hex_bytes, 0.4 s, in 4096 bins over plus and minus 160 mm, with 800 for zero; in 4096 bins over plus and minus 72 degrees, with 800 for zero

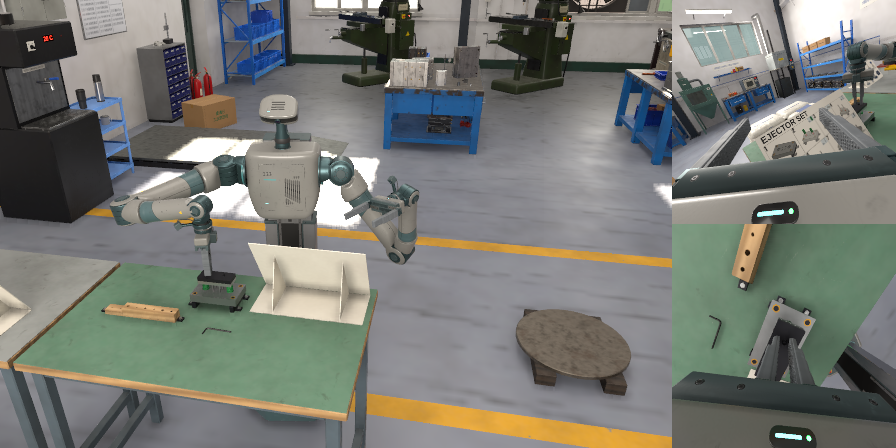R -479 1020 1707, 0 100 0, -6 0 100, 17. L 84 818 1717, -72 7 -69, -68 13 73, 128. Base. Camera 2002, 0 44 90, 100 1 0

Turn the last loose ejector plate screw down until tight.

7DE7F76EB8007FE647DE5800800800800800800000800800800
